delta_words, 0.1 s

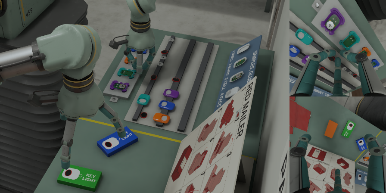R -118 726 687, 0 100 0, 36 0 93, 142, tips 0 -82 147, 71 41 147, -71 41 147. L 1 903 1161, 0 100 0, -85 0 52, 14, tips 0 15 147, 13 -7 147, -13 -7 147. Camera 946, 1 66 75, 100 -2 0

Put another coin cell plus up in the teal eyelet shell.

R right 0 tipaway 0 L right 48 down 1 away 48 ccw 10 open 1t500500499i500500500m500500500
